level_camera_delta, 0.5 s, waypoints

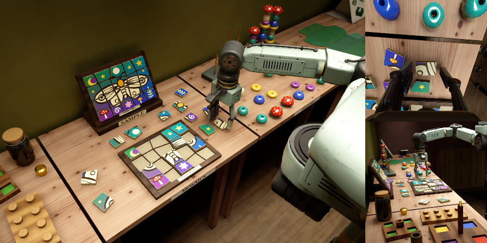R 156 698 753, 0 100 -1, 69 -1 -73, 61. Base. Camera 1418, 2 69 73, 100 -3 0

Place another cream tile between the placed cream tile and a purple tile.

R500507500500501500500 B500500500
